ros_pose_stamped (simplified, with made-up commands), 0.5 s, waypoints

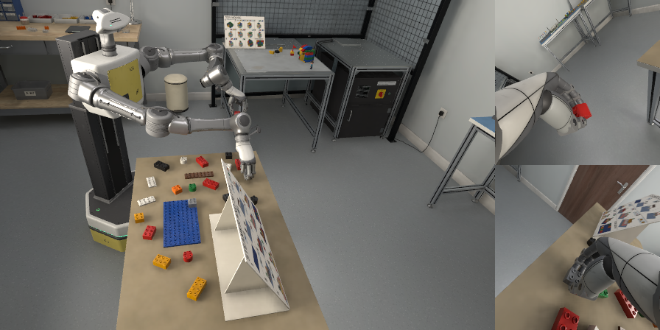R 843 -130 22, 0 0 -100, 61 -79 0, 25, tips 15 30 134, 25 71 135, 6 71 135, -11 43 68. L 625 255 97, 0 0 -100, -92 -39 0, 25, tips 15 -30 134, 26 -71 135, 7 -71 135, -11 -47 60. Base. Camera 1192 -1178 884, -26 76 -59, 93 37 7
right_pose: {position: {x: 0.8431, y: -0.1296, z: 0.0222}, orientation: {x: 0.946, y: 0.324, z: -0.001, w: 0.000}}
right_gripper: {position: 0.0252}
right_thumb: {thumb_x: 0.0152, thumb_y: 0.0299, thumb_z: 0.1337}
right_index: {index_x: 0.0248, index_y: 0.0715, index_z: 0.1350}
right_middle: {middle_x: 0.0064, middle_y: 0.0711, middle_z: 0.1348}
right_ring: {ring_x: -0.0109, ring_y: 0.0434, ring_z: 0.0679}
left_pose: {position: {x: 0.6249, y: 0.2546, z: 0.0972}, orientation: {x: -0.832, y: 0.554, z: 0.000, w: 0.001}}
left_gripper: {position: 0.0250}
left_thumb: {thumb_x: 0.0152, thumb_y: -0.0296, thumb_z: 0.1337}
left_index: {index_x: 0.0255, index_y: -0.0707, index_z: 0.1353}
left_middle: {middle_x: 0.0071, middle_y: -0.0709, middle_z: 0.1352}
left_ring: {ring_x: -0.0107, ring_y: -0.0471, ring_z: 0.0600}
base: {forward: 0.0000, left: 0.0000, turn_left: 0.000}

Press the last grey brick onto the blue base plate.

right_pose: {position: {x: 0.8372, y: -0.1385, z: 0.0433}, orientation: {x: 0.946, y: 0.324, z: -0.001, w: 0.000}}
right_gripper: {position: 0.0106}
right_thumb: {thumb_x: 0.0200, thumb_y: 0.0718, thumb_z: 0.1149}
right_index: {index_x: 0.0231, index_y: 0.0517, index_z: 0.1282}
right_middle: {middle_x: 0.0058, middle_y: 0.0502, middle_z: 0.1258}
right_ring: {ring_x: -0.0109, ring_y: 0.0446, ring_z: 0.0629}
left_pose: {position: {x: 0.6251, y: 0.2545, z: 0.0971}, orientation: {x: -0.832, y: 0.554, z: 0.000, w: 0.002}}
left_gripper: {position: 0.0099}
left_thumb: {thumb_x: 0.0182, thumb_y: -0.0706, thumb_z: 0.1157}
left_index: {index_x: 0.0230, index_y: -0.0479, index_z: 0.1271}
left_middle: {middle_x: 0.0060, middle_y: -0.0501, middle_z: 0.1259}
left_ring: {ring_x: -0.0107, ring_y: -0.0464, ring_z: 0.0603}
base: {forward: -0.0001, left: -0.0002, turn_left: 0.000}
